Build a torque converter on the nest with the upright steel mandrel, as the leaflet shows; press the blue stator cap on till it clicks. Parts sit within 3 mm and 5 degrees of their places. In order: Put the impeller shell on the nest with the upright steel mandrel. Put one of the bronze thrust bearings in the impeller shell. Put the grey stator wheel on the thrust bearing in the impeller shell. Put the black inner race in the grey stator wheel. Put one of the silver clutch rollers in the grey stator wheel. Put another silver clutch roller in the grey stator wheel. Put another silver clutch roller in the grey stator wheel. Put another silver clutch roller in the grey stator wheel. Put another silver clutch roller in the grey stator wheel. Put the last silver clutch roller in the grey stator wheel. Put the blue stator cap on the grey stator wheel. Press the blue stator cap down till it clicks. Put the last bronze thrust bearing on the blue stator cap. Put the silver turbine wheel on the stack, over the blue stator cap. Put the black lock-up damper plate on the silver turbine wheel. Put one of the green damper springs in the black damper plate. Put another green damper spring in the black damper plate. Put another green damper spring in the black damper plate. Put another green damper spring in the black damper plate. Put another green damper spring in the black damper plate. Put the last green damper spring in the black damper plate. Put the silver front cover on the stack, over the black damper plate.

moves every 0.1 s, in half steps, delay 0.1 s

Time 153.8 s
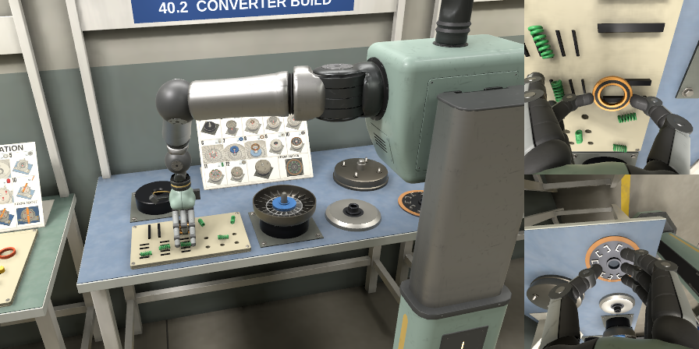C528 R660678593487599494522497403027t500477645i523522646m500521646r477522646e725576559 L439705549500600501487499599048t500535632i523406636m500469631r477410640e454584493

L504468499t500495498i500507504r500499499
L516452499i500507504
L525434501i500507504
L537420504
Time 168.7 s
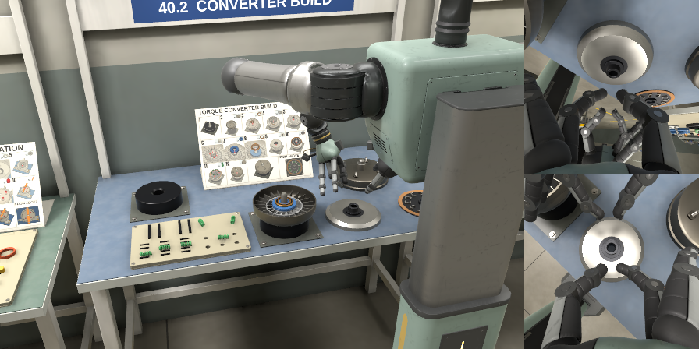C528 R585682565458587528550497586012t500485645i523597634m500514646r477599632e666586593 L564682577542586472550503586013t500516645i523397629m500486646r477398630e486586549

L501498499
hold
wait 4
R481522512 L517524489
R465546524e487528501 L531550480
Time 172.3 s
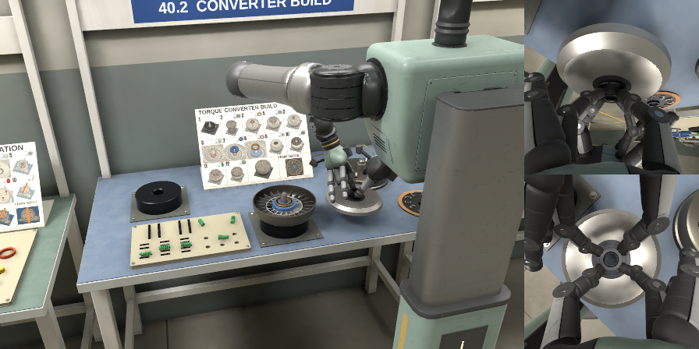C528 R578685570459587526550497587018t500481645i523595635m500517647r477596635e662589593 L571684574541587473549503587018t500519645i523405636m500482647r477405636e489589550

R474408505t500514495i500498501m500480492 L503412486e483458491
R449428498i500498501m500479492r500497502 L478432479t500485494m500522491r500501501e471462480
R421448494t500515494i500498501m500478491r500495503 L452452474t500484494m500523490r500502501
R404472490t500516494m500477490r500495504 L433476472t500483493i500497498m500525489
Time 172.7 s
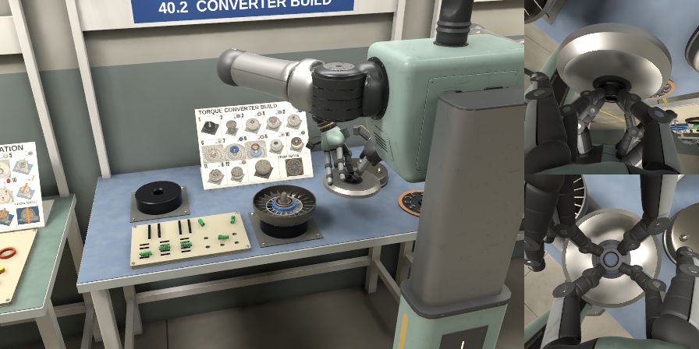C528 R571669568459587526549497587018t500482645i523592637m500517646r477594636e650575594 L563668572541587473549503587018t500518645i523407637m500482647r477408637e481578544

R397484489i500498501m500476490r500496503 L426488470
R399490487t500517493i500498501m500474489r500497502 L428494469t500482493i500498498m500527488r500501501
R401490487t500518493m500473488r500498501 L429494467t500481492m500528487r500502501
R403490486t500519492i500499501m500472487r500498501 L432494467m500529486r500502502
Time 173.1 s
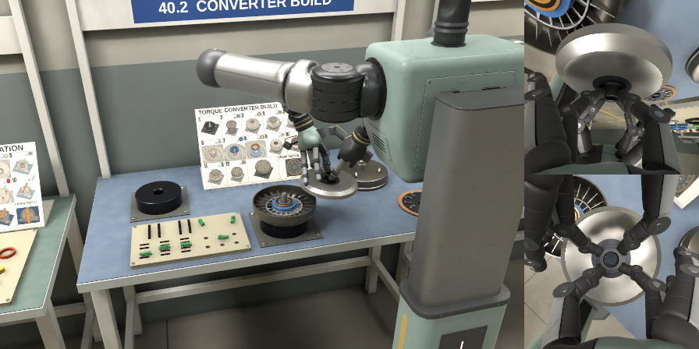C528 R553669564460588526549497587017t500482645i523590639m500517646r477590639e635575591 L546667568541587473549503587018t500518645i523406637m500482647r477410638e473577536

R403488489 L432494470t500479491i500498499m500530485r500502502
R403488489t500520491i500498501m500470485r500498501 L432494470m500531485r500502501
R404490487 L433494469t500478490i500497498m500532483
R415490491t500522491i500498502m500468484r500498501 L443496471t500477490i500499499m500534483e482492465
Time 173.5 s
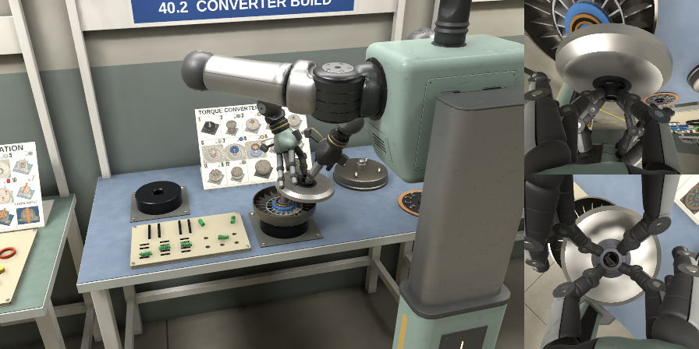C528 R535669560460588527549496587017t500482645i523588640m500517646r477588640e618577586 L528667564541587474549503587018t500518645i523407637m500482647r477413640e465575524

R427490494t500522490i500498501m500467483r500498501 L454496474t500477489m500535482r500501501e486492472
R441490497t500523490m500466482r500498501 L468494477t500476489i500501501m500536481r500502501e490492480
R452488501t500524489i500497501m500465481r500498501 L481494479t500475488i500503502m500537480e495498486
R466488504m500464480r500498501 L496494484m500538479r500502501
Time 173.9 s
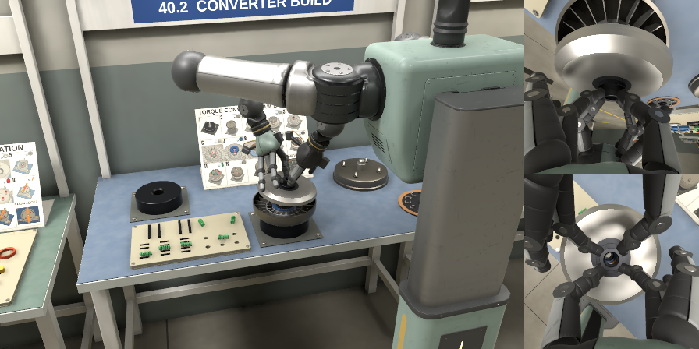C528 R522669557460588527549496587017t500483644i523585641m500517646r477586641e607578579 L515667561541587474549503587017t500517645i523407637m500482647r477415641e461573517

Rt500525488i500499501m500463479r500498502 Lt500474488m500539478r500502501
Ri500498501m500462478r500498502 Lt500474487i500503501m500540477
Rt500526487m500461477r500497501 L519496488t500473487i500503502m500541476r500502501
Rt500527486i500498501m500460476r500498501 Lt500473486i500504502m500542475r500502501
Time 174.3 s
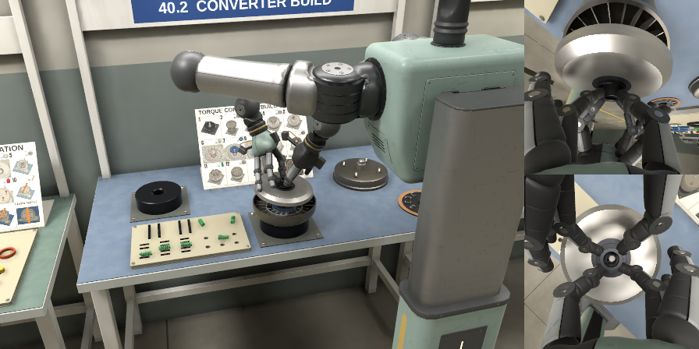C528 R520669557460587527549496587016t500483644i523584642m500517646r477584642e605579578 L513667561541587474549503587017t500517644i523412640m500482647r477417642e461573516

Rt500528486i500498501m500459475r500498501 Lt500472485i500505503m500543473r500502501
hold
Rt500529485i500498501m500457473r500498501 Lt500471484i500504502m500544471r500502501
Lt500470484m500545470r500502501
Rt500530484i500498501m500456471r500498501 Li500503501m500546470r500503501
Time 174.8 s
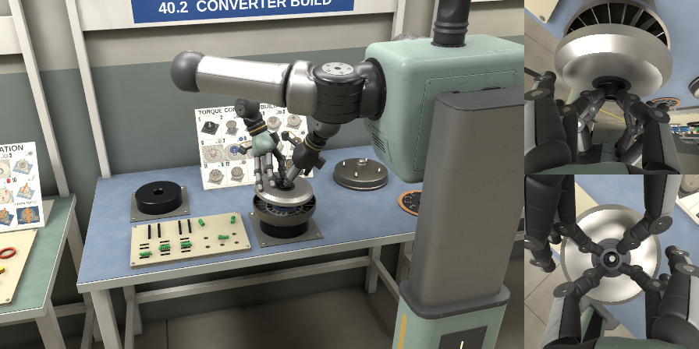C528 R520669557460587527549496587016t500483644i523581643m500517646r477581644e605579578 L513667561541587474549503587016t500516644i523417643m500482647r477419643e461573516

Rt500531483i500498501m500455470r500498501 Lt500470484i500503501m500546469r500503501
R490490509 Li500503501r500502501
R490494512499502501500 L517502489496502493500
R488500514496502498500i500498501r500498501 L517508492493502490500
R488504514494502497500 L517516492492502488500
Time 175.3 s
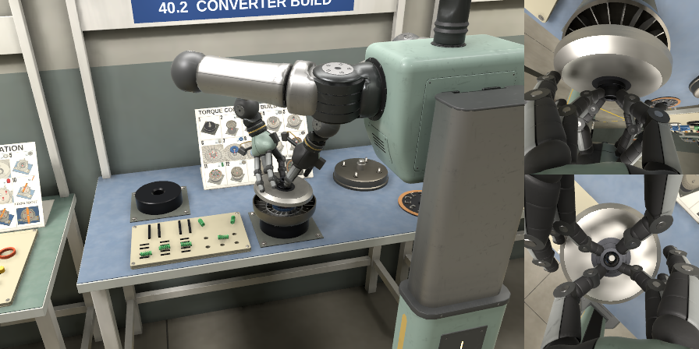C528 R520670557461589525549497587016t500484644i523579644m500517646r477579645e605579578 L513668561543586472550503587016t500516644i523421644m500482647r477422645e461574517

R488510511496502496500 L517520489493502490500
R488516511 L518522487
R488518508 L519524485
R490520509 L519526485
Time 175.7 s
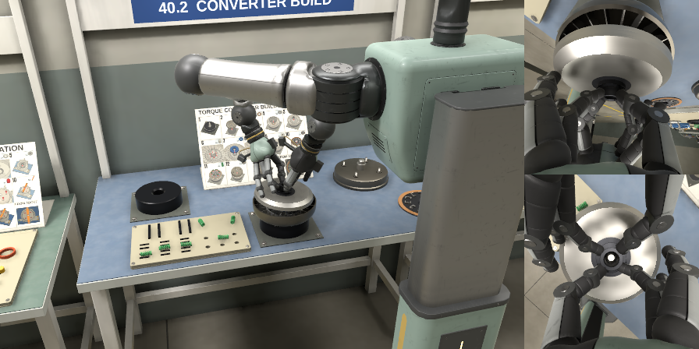C528 R520674557465591523549497587015t500484644i523578645m500517646r477578645e604581577 L513673562546584470550504587016t500516644i523421644m500482647r477422645e462576519

R490520509 L519528485
R490516509 L520522487
R488510511e503522500 L519516485
R490506509e506528500 L519514485
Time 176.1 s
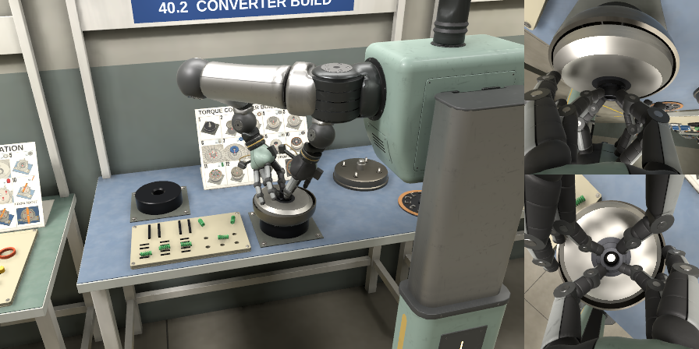C528 R520681557465591523549497587015t500484644i523578645m500517646r477578645e604586576 L513679562546584470550504587016t500516644i523421644m500482647r477422645e463579521

R490506509e506526500 L520512487
L522506485
R491498511
hold
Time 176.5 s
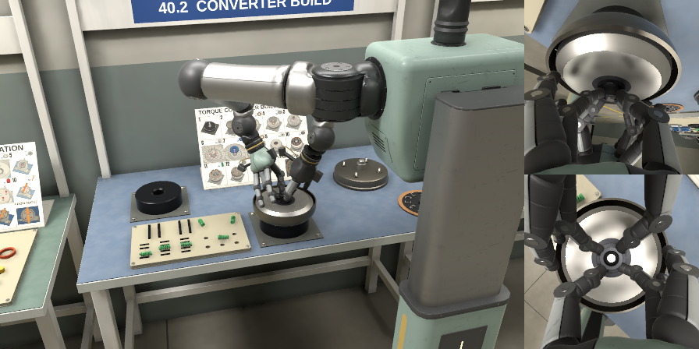C528 R520682557465591523549497587015t500485644i523578645m500517646r477578645e604589577 L513681562546584470550504587015t500515644i523421644m500482647r477422645e463580522

hold
R491494508t500513494m500476489 L518500487t500484493m500527488
R494494505t500497501m500502501 L513500491t500501500m500501500
R498492504 L509498492m500499500
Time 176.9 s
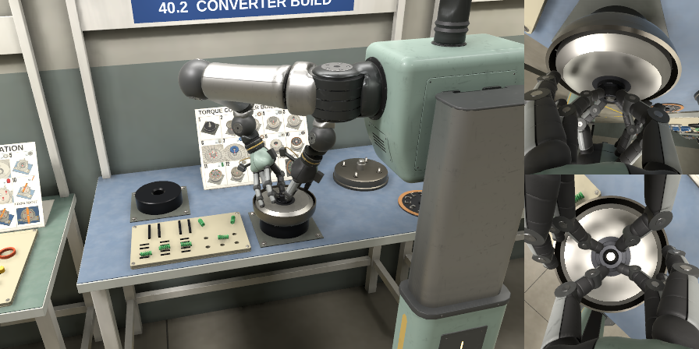C528 R521682557464591523549497587010t500487643i523578645m500515646r477578645e605589577 L513681562546583470550504586016t500516644i523421644m500482647r477422645e464580522

R504492502t500497501m500503500 L503496494t500501500
R511488498t500498500m500503500 L496490498499500499500m500500499
R519478491t500498500m500503500 L490480504t500501500m500499500
R526458487t500494500i500502499m500506500r500502499 L483460511t500504500i500498499m500496500r500498499
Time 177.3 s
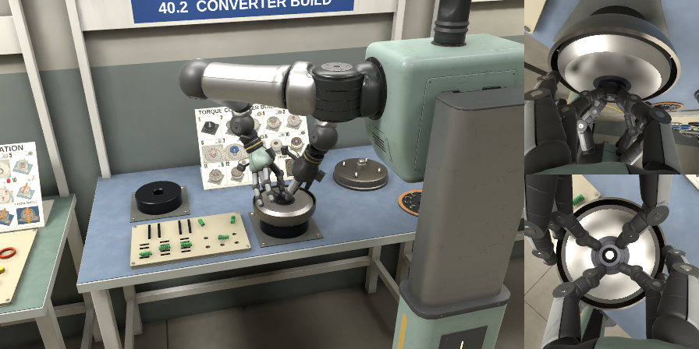C528 R522680557463590524549497587017t500483644i523578645m500518646r477578645e606589577 L512680562547583469550504586020t500518644i523421644m500480647r477422645e464580522

R528444486t500490501i500512494m500508500r500513493 L477442513t500509500i500488494m500493500r500488494
R528448483t500487501i500514492m500510500r500515491 L477444513t500512501i500483490m500490500r500483491
R526460484t500486501i500514492m500511500r500514492 L478460512t500514501i500484490m500489500r500484490
R519480491t500486501i500513491m500512500r500512491 L488480508t500514501i500488491m500489500r500489492
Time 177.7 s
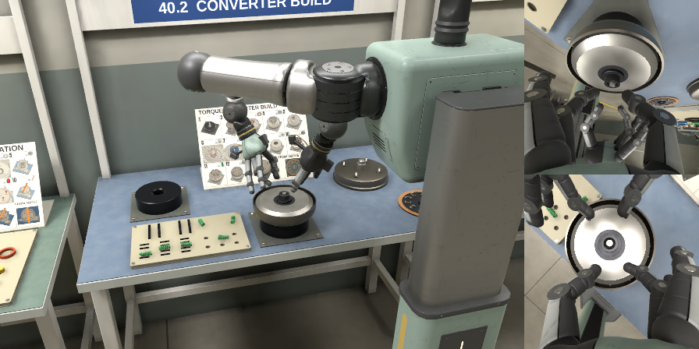C528 R528670554463590524550497587036t500473644i523589639m500527647r477590639e608583580 L506670565547583469550504586036t500526644i523409638m500472647r477408638e463575521

Rt500489500i500510492m500509500r500510492 Lt500511500i500492494m500492499r500493494
Rt500493500i500507494r500507494 L501498499i500495496r500492493
Li500497497r500494495
Ri500503498r500502498 Lm500499500
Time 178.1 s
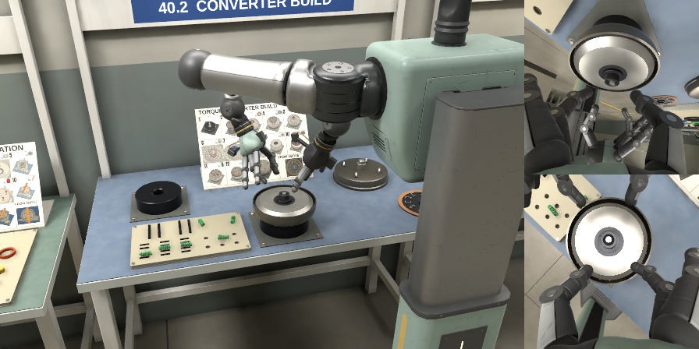C528 R529669553463590524550497587058t500462645i523601630m500537647r477601630e609582580 L505668566547582469550504586058t500539645i523399630m500463646r477400632e464574522

Lr500496497
R503498497 Lr500498498
R503498497 L504496499
hold
L503498497r500498498
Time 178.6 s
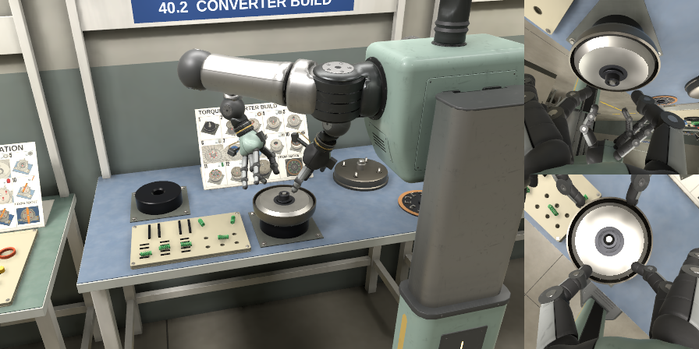C528 R529669553463590524550497587058t500461645i523603629m500537647r477602629e609582580 L505668566547583469550504586059t500539645i523398629m500463646r477399631e464574522

R503498497 Lr500497497
L503498497
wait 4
R528498504499514499500 L521498502501496501500
R555498509496526496500e511486509 L541498506504494504500
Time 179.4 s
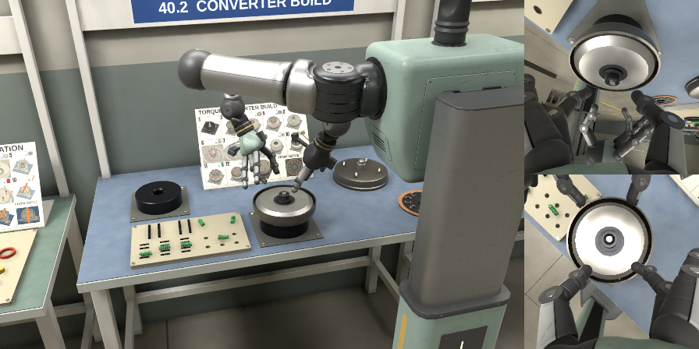C528 R530669553464590524551497586058t500461645i523603629m500537647r477602629e609582580 L506668566547583469550504587059t500539645i523398629m500463646r477399631e464574522

R567496511496532496500e507460505 L553498508504492507500
R574498513495536494500e504442502 L560498510504490507500e502498509
R576498515495536494500e506440500 L565498511504488507500e508502512
R574498516495536494500e511452503 L565498511504488507500e507506513
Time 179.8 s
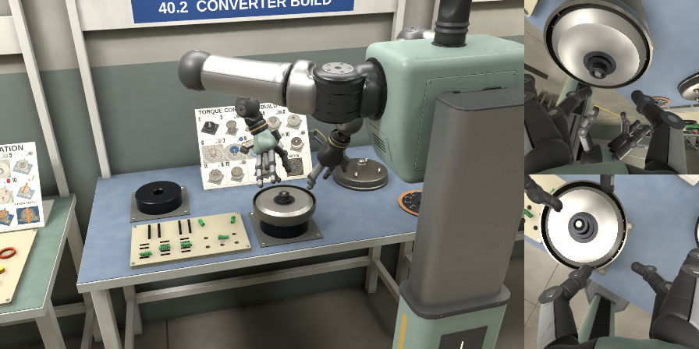C528 R547669557475592529573498568059t500461645i523603629m500537647r477602629e611571581 L519668569544586475543504590059t500539645i523398629m500463646r477399631e464575522

R573498514495534494500e513460502 L565498511504488507500
R574500513495536494500e518462505 L566496513505488509500
R576500515493536495500e524458505 L567496511505488509500
R573498514493536495500e525466507 L563498510504490507500
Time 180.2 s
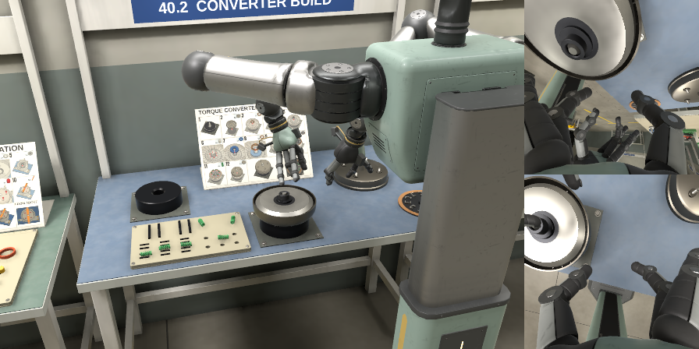C528 R560669560485594530587498549059t500461645i523603629m500537647r477602629e613564582 L531668571541589481535504593059t500539645i523398629m500463646r477399631e465576525

R577498516493536495500e539480516 L566498510504490507500
R574500516492536497500e544494519 L565498511504488507500
R573504517493536498500e542482513 L565500511504488507500
R573506517493536498500e542478510 L565502511504488507500
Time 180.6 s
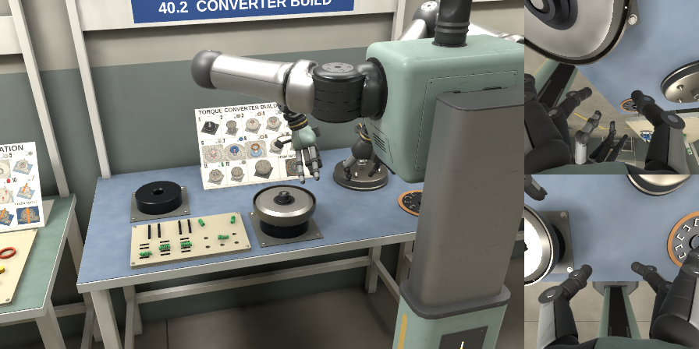C528 R577669564495596528597499524059t500461645i523603629m500537647r477602629e621559585 L545668574538592486527503596059t500539645i523398629m500463646r477399631e470576532

R573510517493536498500e550494516 L565506508504488510500
R570514517493534498500e557508521 L565508508504490510500
R570518520492534500500 L566512507502490509500
R571520521493536501500e582528525 L565514506502488509500
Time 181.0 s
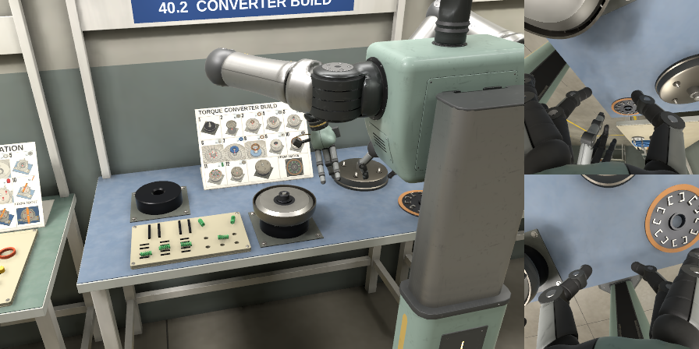C528 R594672568503598522600498494059t500461645i523603629m500537647r477602629e636558589 L560671577532594492518503598059t500539645i523398629m500463646r477399631e480578544

R570522523493538501500e584532521 L563516507502488509500
R570522520493536501500 L562518505502488509500
R567522520493534501500 L559520503502488509500
R569524519494536503500 L559522500502488509500
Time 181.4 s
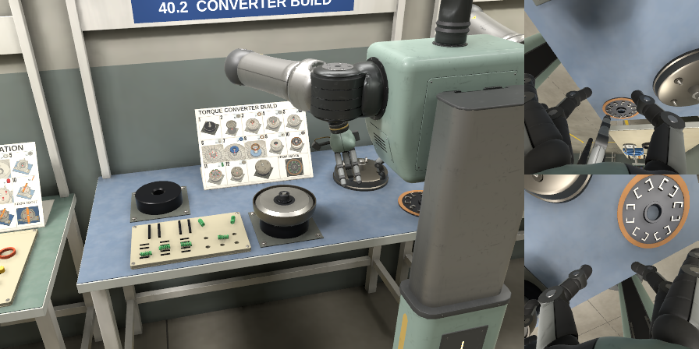C528 R608677573506598516595499470059t500461645i523603629m500537647r477602629e650562592 L572674578526596495509503600059t500539645i523398629m500463646r477399631e489581551

R568522521494536503500 L559526500502490509500
R570522523494536503500 L559528503502490509500
R568522521496536504500e601532486 L558528501502488509500
R568524521494536505500e607536478 L558528501502488509500
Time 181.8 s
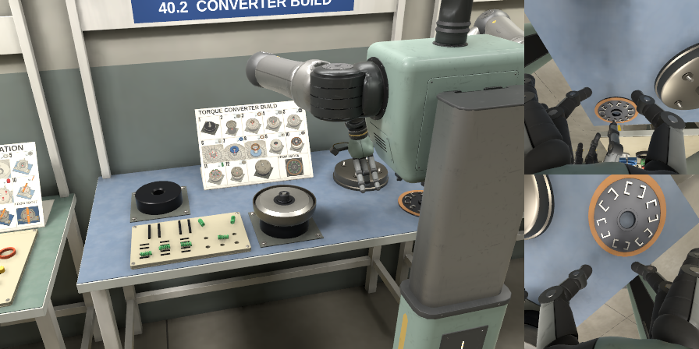C528 R622682577508599509584499445059t500461645i523603629m500537647r477602629e669567592 L585680579521598498501502600059t500539645i523398629m500463646r477399631e502585559

R568524521494536505500e605538469 L558528501502488509500
R568522521496536504500e601540462 L557528500501490510500e577516522
R568520521496536504500e594532457 L555528501500490508500e579514518
R568522521497536506500e584520455 L555526501501488507500
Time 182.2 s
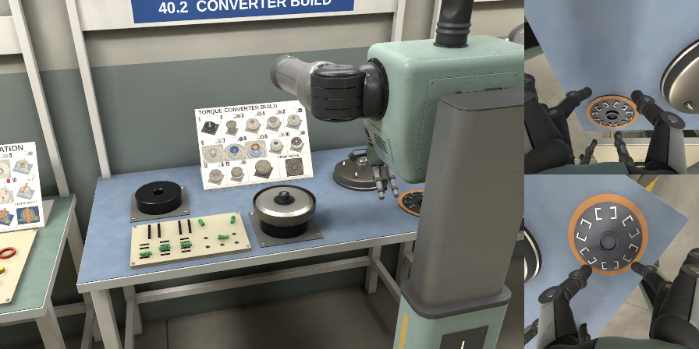C528 R640688583505600503562499422059t500461645i523603629m500537647r477602629e697576583 L599688580513599500491502600059t500539645i523398629m500463646r477399631e523590565

R564524520497534506500e580526451 L554528499501488507500
R564522520497534506500e573530447 L552526501501490507500
R567522520497536506500e566518448 L547524501500490508500
R564520520500536506500 L540520499501492507500
